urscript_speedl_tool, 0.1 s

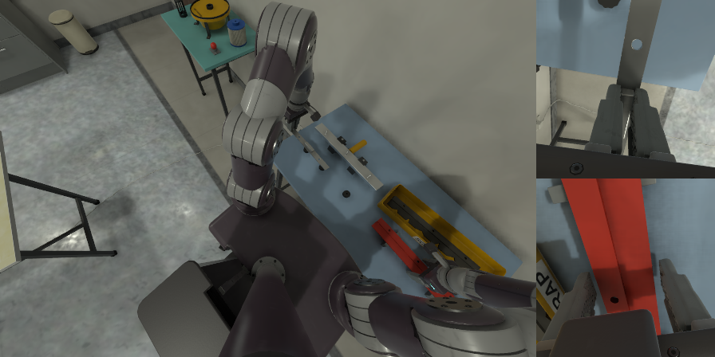R 530 699 -58, 13 99 10, -82 16 -55, 64. L 102 620 491, 0 100 0, -83 0 -56, 12. Base. Camera 734, 0 93 38, 100 0 0

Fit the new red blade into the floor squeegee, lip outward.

speedl(in_tool([0.009, -0.002, -0.005, 0.00, 0.00, 0.00]), a=5) # right
rq_move(145) # right
speedl(in_tool([0.000, 0.000, 0.000, 0.00, 0.00, 0.00]), a=5) # left
rq_move(255) # left
set_base([0.000, 0.000, 0.00])
